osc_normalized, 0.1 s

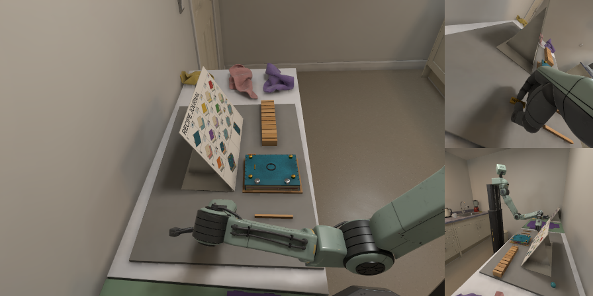R 632 -107 34, -1 -2 -100, -1 -100 2, 0, tips 22 40 129, 24 68 131, 8 52 83, -13 49 74. Base. Camera 499 372 817, 15 -73 -67, -99 -12 -8

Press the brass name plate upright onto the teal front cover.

[-0.034, -0.062, 0.047, 0.006, 0.005, 0.112, 1.00, 0.000, 0.000, 0.000, 0.000, 0.000, 0.000, 0.000, 0.000, 0.000, 0.000, 0.000, 0.000, 0.000, 0.000, 0.000]
